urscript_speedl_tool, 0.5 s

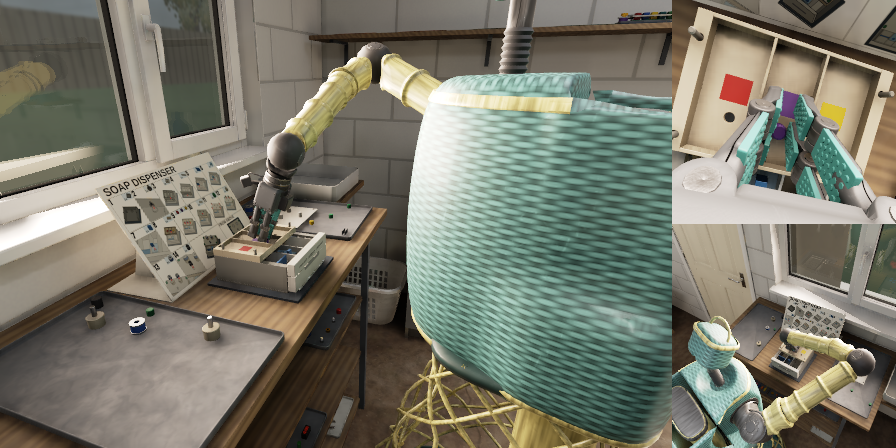R -197 389 920, -35 93 12, 33 0 94, 15. Base. Camera 1397, 0 37 93, 100 1 0

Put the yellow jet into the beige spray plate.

speedl(in_tool([0.012, 0.000, -0.034, 0.00, 0.00, 0.00]), a=5)
rq_move(208)
set_base([0.000, 0.000, 0.000])
